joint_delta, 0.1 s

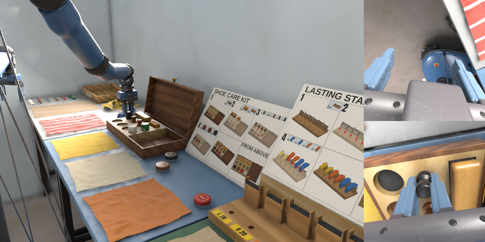R joints 0 42 40 0 -82 136, 658 -212 75, 0 0 -100, 70 -71 0, 23. L joints 16 19 96 0 -114 -16, 519 339 167, 0 0 -100, 0 -100 0, 94. Torso joints 722. Base. Camera -808 -805 548, 93 20 -31, 21 -98 0

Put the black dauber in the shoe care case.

R500507478500515500478 B500500500
